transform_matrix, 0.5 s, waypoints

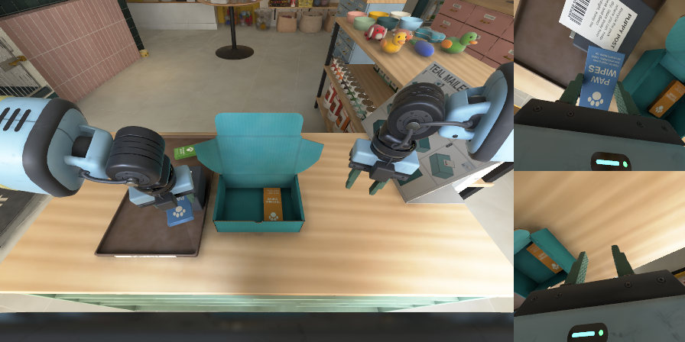R 468 -255 153, 0 0 -100, -33 -94 0, 44. L 442 196 124, 21 8 -98, 35 -94 0, 56. Base. Head 0 50. Camera 197 0 538, 64 0 -77, 0 -100 0
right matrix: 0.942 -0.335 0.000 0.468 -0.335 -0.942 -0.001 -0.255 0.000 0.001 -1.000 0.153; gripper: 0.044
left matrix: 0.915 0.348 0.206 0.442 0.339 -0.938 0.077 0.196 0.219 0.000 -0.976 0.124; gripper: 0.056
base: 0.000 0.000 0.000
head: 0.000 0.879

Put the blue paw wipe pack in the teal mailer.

right matrix: 0.942 -0.335 0.000 0.468 -0.335 -0.942 0.000 -0.255 0.000 0.001 -1.000 0.153
left matrix: 0.976 -0.007 0.218 0.483 -0.008 -1.000 0.002 0.038 0.218 -0.004 -0.976 0.105; gripper: 0.045
head: 0.002 0.879
